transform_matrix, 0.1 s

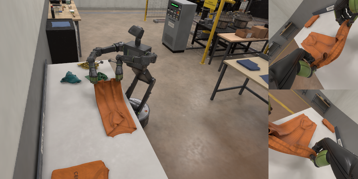R 640 -59 990, 3 4 -100, 57 82 5, 1, tips 17 44 121, 21 60 125, 4 59 124, -12 56 122, -28 58 109. L 455 67 987, 4 3 -100, -80 -60 -5, 3, tips 17 -42 122, 21 -60 125, 4 -61 125, -13 -56 121, -28 -57 109. Base. Camera 1693 1059 2001, -69 -43 -58, -58 81 8
right matrix: -0.818 0.575 0.030 0.640 0.575 0.817 0.043 -0.059 0.001 0.053 -0.999 0.990; gripper: 0.001; thumb: 0.017 0.044 0.121; index: 0.021 0.060 0.125; middle: 0.004 0.059 0.124; ring: -0.012 0.056 0.122; little: -0.028 0.058 0.109
left matrix: 0.600 -0.799 0.039 0.455 -0.800 -0.599 0.034 0.067 -0.004 -0.051 -0.999 0.987; gripper: 0.003; thumb: 0.017 -0.042 0.122; index: 0.021 -0.060 0.125; middle: 0.004 -0.061 0.125; ring: -0.013 -0.056 0.121; little: -0.028 -0.057 0.109
base: 0.000 0.000 0.000

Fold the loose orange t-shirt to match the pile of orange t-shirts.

right matrix: -0.817 0.575 0.031 0.642 0.576 0.816 0.044 -0.057 0.000 0.054 -0.999 0.995; gripper: 0.000; thumb: 0.017 0.053 0.117; index: 0.021 0.051 0.122; middle: 0.004 0.056 0.123; ring: -0.012 0.057 0.122
left matrix: 0.601 -0.798 0.039 0.457 -0.799 -0.600 0.036 0.070 -0.005 -0.052 -0.999 0.992; gripper: 0.000; thumb: 0.017 -0.053 0.117; index: 0.020 -0.051 0.122; middle: 0.004 -0.056 0.123
